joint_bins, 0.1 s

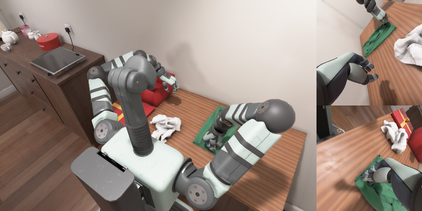R joints 144 23 32 129 21 -20 -84, 358 -123 29, 0 -34 -94, 0 94 -34, 0, tips 12 35 106, 18 40 105, 4 43 107, -10 39 102. L joints 126 54 69 97 57 -35 -109, 500 206 150, 9 2 -100, -26 97 0, 18, tips 13 -24 105, 18 -54 106, 3 -55 106, -11 -54 102. Torso joints 583. Base. Camera -204 -329 863, 54 50 -67, 59 -80 -11

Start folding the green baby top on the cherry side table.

128 127 129 128 128 128 129 0 128 128 128 128 128 128 128 128 128 128 128 128 128 128 128 128 128 128 128 56 128 128 128 128 128 128 128 128 128 128 128 128 128 128 128 128
